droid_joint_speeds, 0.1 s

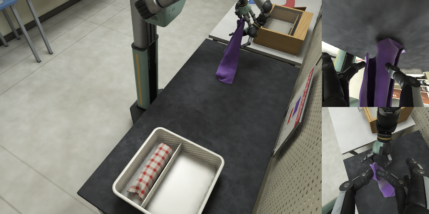R joints 124 -8 -116 89 -31 21 -140, 488 250 356, 10 47 -88, 95 -30 -5, 2, tips 0 -12 144, 23 78 145, 0 8 144, -23 77 145. L joints 95 42 -131 69 -58 59 -95, 508 281 150, -37 -58 -73, 83 -56 1, 44, tips 0 32 145, 23 -101 131, 0 -30 147, -23 -103 129. Torso joints 825. Base. Camera 756 -1247 1147, -33 56 -76, 86 51 0

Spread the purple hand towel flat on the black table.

[-0.01, -0.18, 0.06, -0.10, -0.03, -0.02, 0.10, 1.00, 0.000, 0.000, 0.000, 0.000, 0.000, 0.000, 0.000, 0.000, 0.000, 0.000, 0.000, 0.000, 0.10, -0.03, -0.16, -0.13, -0.37, 0.01, -0.65, 0.64, 0.000, 0.000, 0.000, 0.000, 0.000, 0.000, 0.000, 0.000, 0.000, 0.000, 0.000, 0.000, 0.000, 0.000, 0.000, 0.00]
